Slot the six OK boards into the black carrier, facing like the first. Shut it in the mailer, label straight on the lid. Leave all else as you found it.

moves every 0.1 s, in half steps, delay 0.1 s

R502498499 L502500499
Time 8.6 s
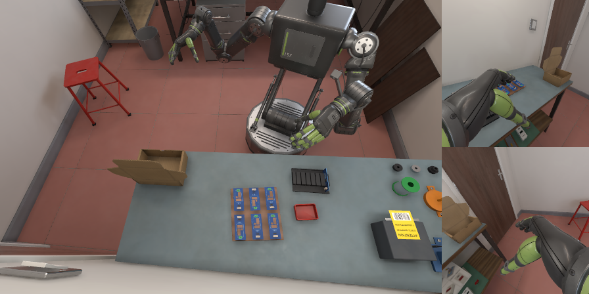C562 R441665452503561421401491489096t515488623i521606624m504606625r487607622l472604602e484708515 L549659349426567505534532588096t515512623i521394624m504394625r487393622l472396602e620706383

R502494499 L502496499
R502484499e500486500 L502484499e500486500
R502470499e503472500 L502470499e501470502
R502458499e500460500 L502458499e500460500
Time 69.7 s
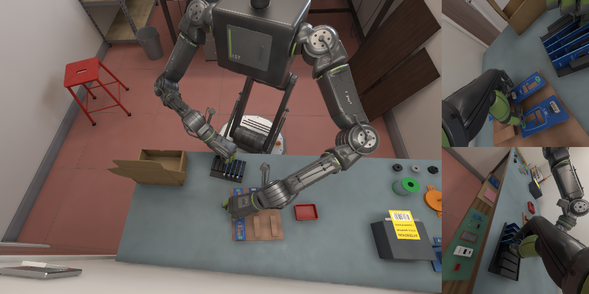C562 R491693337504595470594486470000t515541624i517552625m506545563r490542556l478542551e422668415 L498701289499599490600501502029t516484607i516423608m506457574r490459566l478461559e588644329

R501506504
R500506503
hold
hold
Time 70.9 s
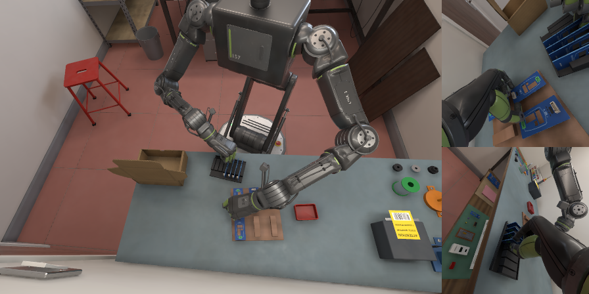C562 R490693337503594465595486471000t514541623i516555625m506545563r490542556l478542551e421669417 L498701289499599490600501502022t516480607i517429608m506456574r490459566l478461559e588644329

R498488501t501489502i499507500m500499504r500499506l500499503 Lt501496499i501505498
R500474500500498503500i499506501m500499507r500500504l501498506 Li501504499m500500497r500500497
R495462496494488509500t500497501m500500504r500500503 Lm500500497r499500497l500499498
R490460492493478517500t500502500i500499500m500501504r500500502l500500503 L501496504m500500497
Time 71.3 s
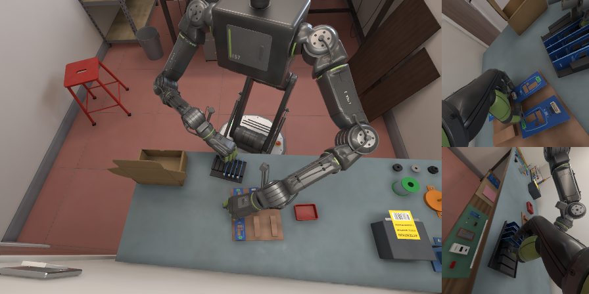C562 R490691337503594465595487472008t515531624i515562625m507544568r490540561l478540555e421668416 L498701289499599489600501502019t517478606i517431607m506456571r490459562l479461556e588644329

R484466487489466527500i500497500m500500502r500500502l500500502 L500490503i500505499r500499499
R479472483485454535500m500500502r500500502 L500478503e504486495
R476472483482450537500m500500502r500500502 L500452503
R477472484482450537500m500500502r500500502 L500430503
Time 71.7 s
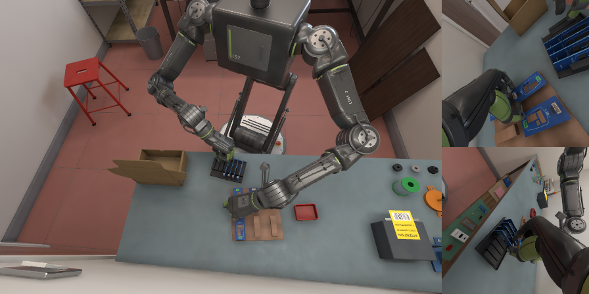C562 R486684334494590457600505497005t515532624i515561625m507544572r490540564l478540559e419659408 L498699289499599490600501502019t517477607i517431608m506456568r490459561l479460555e588643329

R476472483483450539500 L498416504501494502500
R476474483483450539500 L493414505506486501500
R476476483482450537500 L486442508512470499500
R475476481482450537500 L478470510516452499500
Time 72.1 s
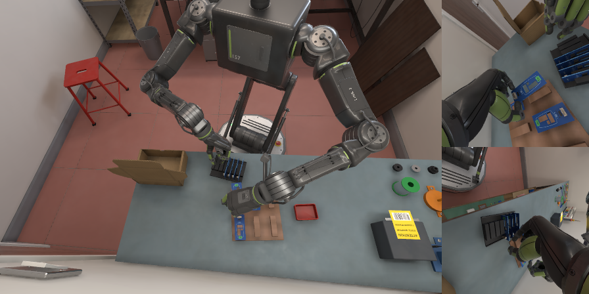C562 R481678329489581442588535531005t515532624i515561625m507544574r490540566l478539559e418648400 L498682290499600491600502507019t517477607i517431608m506456568r490459561l479460555e590637327

R476476483483452539500 L476488514519442499500
R473474482483450539500 L475492513522438500500
R473474482482450537500 L475496513523438501500e472494491
R473476482482452537500 L475496513522438500500t498498499
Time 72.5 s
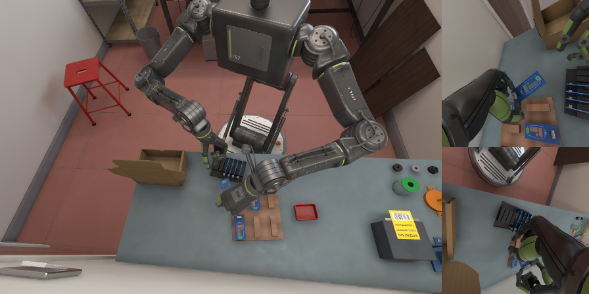C562 R475673324492569428557562553005t515532624i515561625m507544574r490540566l478539559e417639396 L493678292501600505589497546019t517477607i517431608m506456568r490459561l479460555e586635326

R473476482481452540500 L474496516522438500500
R473476482483450539500 L476498514522438500500
R472474481482450537500 L476496514522436500500
R474478477482456534500 L476496514522438500500
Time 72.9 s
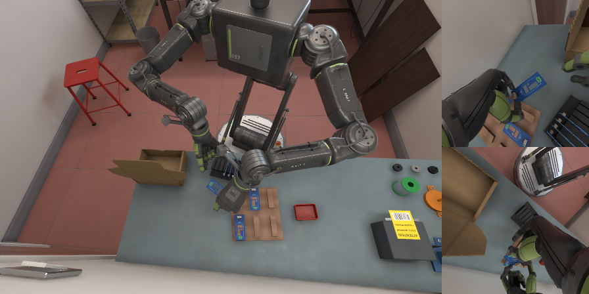C562 R470668319503558418514581557005t515532624i515561625m507544574r490540566l478539559e416631395 L488678295495598520558486580019t516477607i517431608m506456568r490459561l479460555e579635324

R484492470488466525500 L476496514520440501500
R492508464494480516500 L480496514518446502500
R500512468496492508500 L487498509514462500500
R503510481 L493498505509478499500
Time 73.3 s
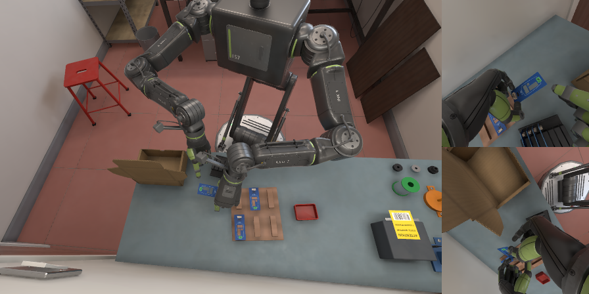C562 R466666312514552416484585550005t515532624i515561625m507544574r490540566l478539559e416628394 L482677298483594530518473595019t516477607i517431608m506456568r490459561l479460555e570636323

R504504492500500500500 L498496504
R502500499
hold
hold
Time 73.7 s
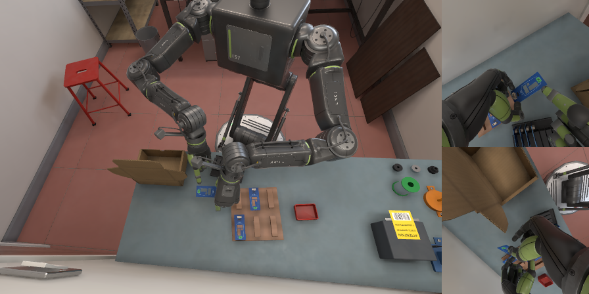C562 R467668309514551415482585549005t515532624i515561625m507544574r490540566l478539559e418628392 L481677299480593532508469595019t516477607i517431608m506456568r490459561l479460555e568637323

hold
R509500491499498498500
R517502479497496500500 L500498503
R514508475
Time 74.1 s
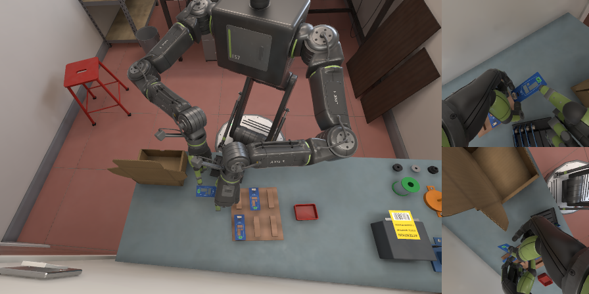C562 R468668307515551415482586548005t515532624i515561625m507544574r490540566l478539559e418628392 L481677299480593532509469595019t516477607i517431608m506456568r490459561l479460555e568637323

R508510477500498500500
R504506488
hold
hold
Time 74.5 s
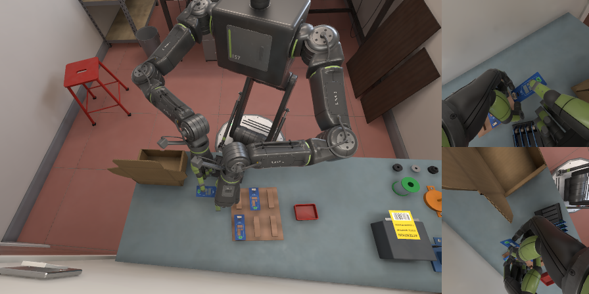C562 R470670303516551415482586548005t515532624i515561625m507544574r490540566l478539559e422629389 L481678299480593532509469595019t516477607i517431608m506456568r490459561l479460555e568637323

R498498504
Rt500505500i501495500
hold
Rt500505500i501495500
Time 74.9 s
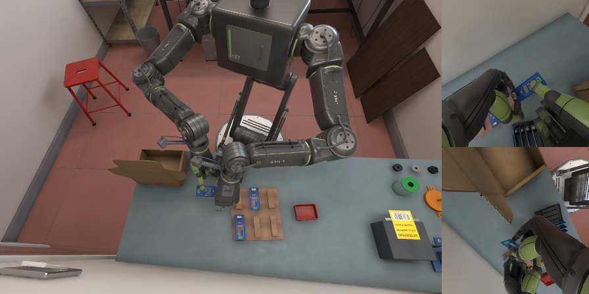C562 R469670303516551415482586548002t515535624i516558626m507544574r490540566l478539559e422629389 L481678299480593532509469595019t516477607i517431608m506456568r490459561l479460555e568637323

Rt500505500i500495500
Rt500504500i500495500
Rt500504500
Rt500502499i501496499
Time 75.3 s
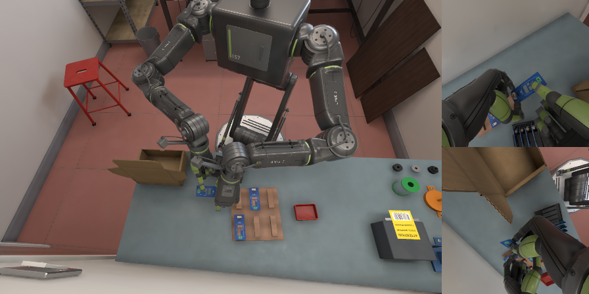C562 R469670303516551415482586548000t515539625i516554626m507544574r490540566l478539559e422629389 L481678299480593532509469595019t516477607i517431608m506456568r490459561l479460555e568637323

Rt500507497i501492497m500499498r500500498l501500499
Rt501511495i502489495m500500497r500500497l501500497
Rm500500497r500500497
Rt502511496i502489496m500500497r500500497l500500497
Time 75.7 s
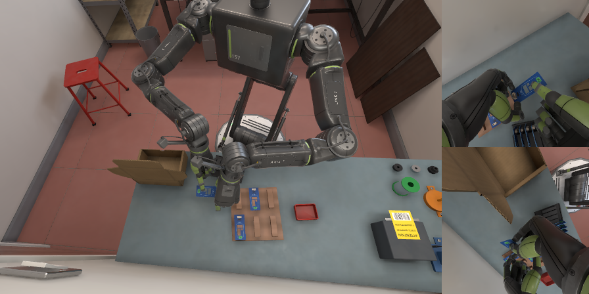C562 R469670303516551415482586548000t515540624i517552625m507544572r490540564l479540557e422629389 L481677299480593532509469595019t516477607i517431608m506456568r490459561l479460555e568637323

Rm500500497r500500497
Rm500500497r500500497l500500498
Rm500500497r500500497l501501498
hold
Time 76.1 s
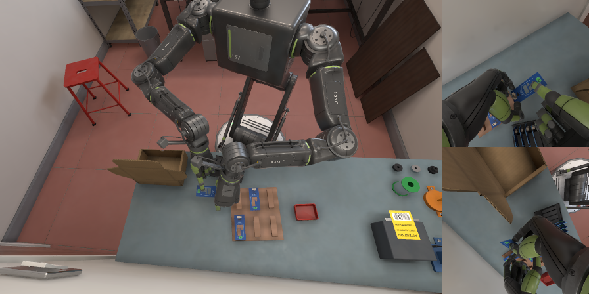C562 R470670303516551415482586548000t515541624i517552626m507544568r490540560l479540554e422629389 L481677299480593532509469595018t516477607i517431608m506456568r490459561l479460555e568637323

Rm500500497r500501497l500501498 Lt500499499i501504498
Li500501500
Rt501510497i501490496m500500497l500501498 Lt500501500i500499500
Lt499503500i499497500
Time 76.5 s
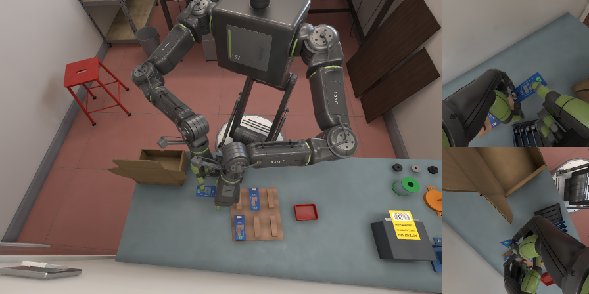C562 R469670303516551415482586548000t515540624i517552626m507544565r490541557l479541552e422629389 L481677299480593532509469595019t516477607i517431608m506456568r490459561l479460555e568637323

Rm500501498r499501499l500501499 Lt499506501i499494500
Lt499507501i499492500m500500503r500500502l500500502
Rr500502499 Lt500504500m500500504r500502503l500501503
Rt502510497 Lt501501499i500497499m500500505r500502503
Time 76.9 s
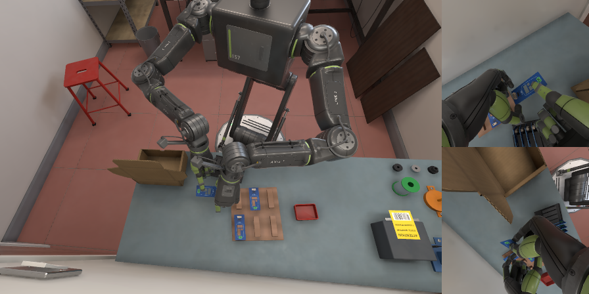C562 R469670303516551415482586548000t515540624i516552625m507545563r490542556l478542551e422629389 L481678299480593532509469595029t515484608i516424608m506456570r490459562l479460556e568637323

Lr500501503l500501502
Ll500500502
Lm500500501
hold
L501496502r500500501
L502488499
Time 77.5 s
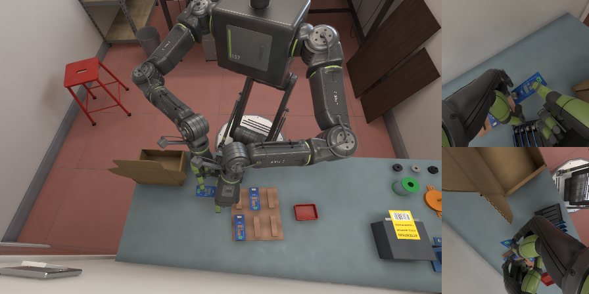C562 R469670303516551415482586548000t515541624i516552625m507545563r490543556l478542551e422629389 L481678299480593532509469595029t516484607i516422607m506456574r490460565l478461559e568637323

L507478495
R502498506500504497500 L514474492497506500500
R504498509504510492500 L520474491493518500500e522482497
R510500518510524483500 L528488491486534500500e539486500
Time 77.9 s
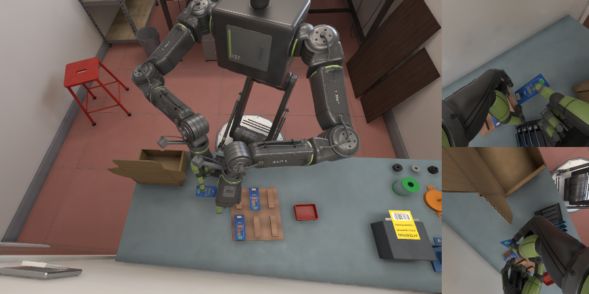C562 R470670303516551415483586548000t515541624i516552625m507545563r490543556l478542551e422629389 L483674298481593532510470595029t516484607i516422607m506456574r490460566l478461559e569635323

R517500527516538474500 L534504493480548499500
R520500535519546467500 L540514494479556498500
R520500535519548465500 L541516496479560498500
R518502533520550466500 L539516497477560499500
